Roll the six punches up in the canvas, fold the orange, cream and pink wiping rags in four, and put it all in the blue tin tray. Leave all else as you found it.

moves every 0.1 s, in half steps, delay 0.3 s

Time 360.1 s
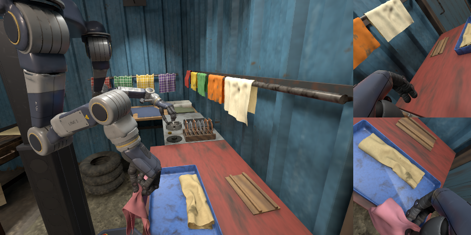C516 R475576345466594495593534511001t512541623i524555624m505558625r490543556l478542551e403546370 L487577501529593476427538557045t515483624i524423625m506423625r490460566l479461560e384531506

R481528494
R491534496
R502538498
R508538500
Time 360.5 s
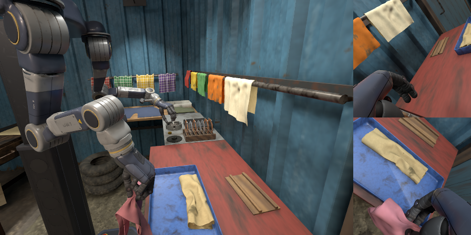C516 R470581344466594495593534511001t512541623i524555624m505558625r490543556l478542551e398544373 L487577501529593476427538557045t515483624i524423625m506423625r490460566l479461560e384531506

R514534501
R524524503
R532514502
R536510503
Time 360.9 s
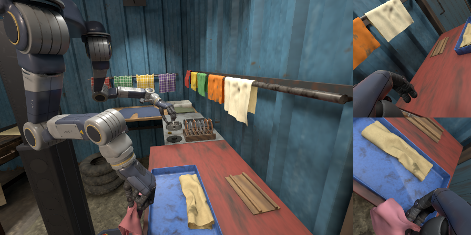C516 R471588344466594495593534511001t512541623i524555624m505558625r490543556l478542551e397543374 L487577501529593476427538557045t515483624i524423625m506423625r490460566l479461560e384531506

R536508503
R536506503
R538506504
R536508503
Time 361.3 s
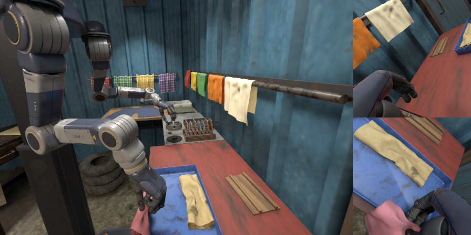C516 R479591345466594495593534511001t512541623i524555624m505558625r490543556l478542551e401545371 L487577501529593476427538557045t515483624i524423625m506423625r490460566l479461560e384531506

R536508503
R536508503500500500500
R536508503
R536510503500500502500
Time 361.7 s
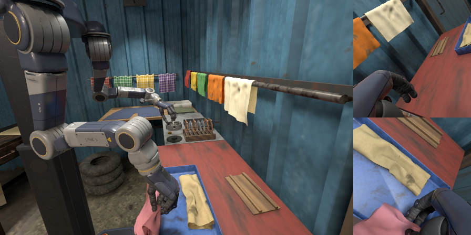C516 R487593346466594495593535511001t512541623i524555624m505558625r490543556l478542551e408547367 L487577501529593476427538557045t515483624i524423625m506423625r490460566l479461560e384531506

R536510503499500504500
R536510503501500506500
R534514503501500506500
R530522502498500508500
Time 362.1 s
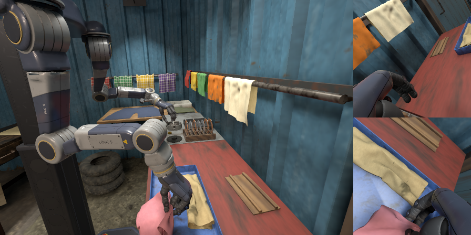C516 R496595347464593495593536511001t512541623i524555624m505558625r490543556l478542551e415549363 L487577501529593476427538557045t515483624i524423625m506423625r490460566l479461560e384531506

R524528503498500508500
R516528501498500508500
R508526500498500508500
R502520498
